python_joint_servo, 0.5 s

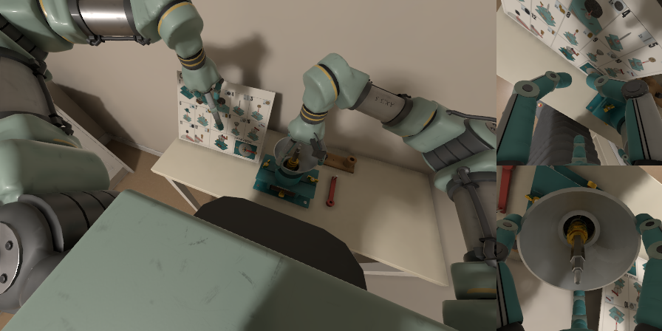R joints 82 14 -79 104 -139 125 138, 437 2 210, -1 1 -100, 5 100 1, 137, tips 0 -77 147, 66 37 148, -67 38 148. L joints 118 59 -109 123 -123 98 13, 471 304 299, 31 6 -95, 90 -35 28, 78, tips 0 19 146, 17 -10 147, -90 -52 134. Torso joints 476. Base. Camera 91 28 637, 49 20 -85, 37 -93 0
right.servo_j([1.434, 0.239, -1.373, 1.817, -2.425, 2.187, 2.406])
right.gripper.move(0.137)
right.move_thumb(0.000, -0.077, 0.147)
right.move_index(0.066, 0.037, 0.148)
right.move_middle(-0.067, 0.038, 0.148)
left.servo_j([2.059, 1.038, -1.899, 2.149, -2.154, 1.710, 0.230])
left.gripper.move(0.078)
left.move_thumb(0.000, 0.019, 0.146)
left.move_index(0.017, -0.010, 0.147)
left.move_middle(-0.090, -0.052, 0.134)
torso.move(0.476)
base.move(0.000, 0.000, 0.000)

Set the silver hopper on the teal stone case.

right.servo_j([1.414, 0.238, -1.387, 1.822, -2.450, 2.168, 2.419])
right.gripper.move(0.122)
right.move_thumb(0.000, -0.066, 0.149)
right.move_index(0.054, 0.030, 0.151)
right.move_middle(-0.053, 0.027, 0.152)
left.gripper.move(0.079)
